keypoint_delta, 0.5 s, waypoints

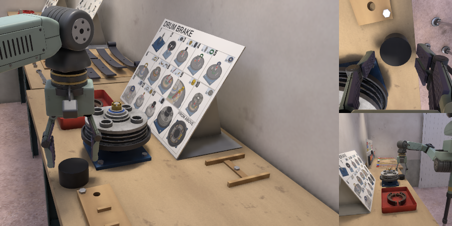R -168 348 587, 0 100 0, -97 0 -25, 70. Base. Camera 410, 3 39 92, 100 -7 0

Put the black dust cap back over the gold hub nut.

R500530500500500500500500500 B500500500
